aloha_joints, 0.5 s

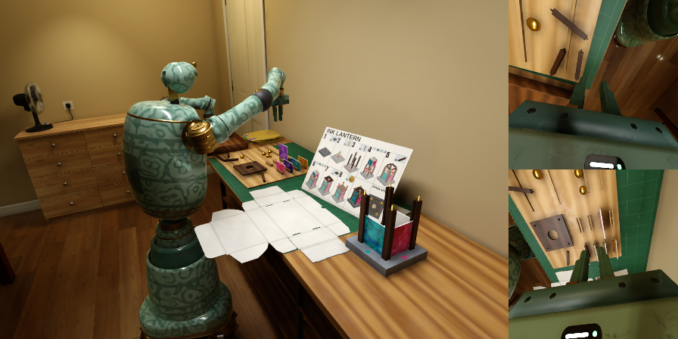R joints 119 3 -95 43 149 -125 7, 618 -62 260, 0 0 -100, 98 -21 0, 18. L joints 103 62 -87 132 131 -114 9, 386 243 130, -1 0 -100, -99 15 1, 26. Torso joints 259. Base. Camera -442 -1289 660, 54 75 -39, 79 -61 -6
[1.794, 1.078, -1.524, 2.302, 2.286, -1.982, 0.157, 0.23, 2.076, 0.046, -1.659, 0.759, 2.600, -2.177, 0.123, 0.16, 0.259, 0.000, 0.000, 0.000]

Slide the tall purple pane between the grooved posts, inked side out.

[1.794, 1.078, -1.524, 2.303, 2.286, -1.982, 0.159, 0.23, 2.077, 0.048, -1.659, 0.763, 2.600, -2.176, 0.124, 0.16, 0.259, 0.024, 0.012, 0.000]
